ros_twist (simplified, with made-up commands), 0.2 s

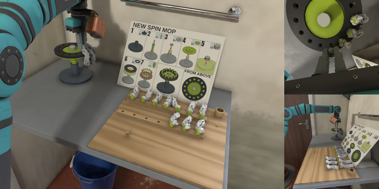R 840 173 180, 0 0 -100, 95 -32 0, 13. Camera 53 -305 545, 80 20 -56, 28 -96 7

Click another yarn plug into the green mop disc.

twist: {linear: {x: 0.007, y: 0.005, z: -0.010}, angular: {x: 0.12, y: -0.03, z: 0.00}}
gripper: {position: 0.000}
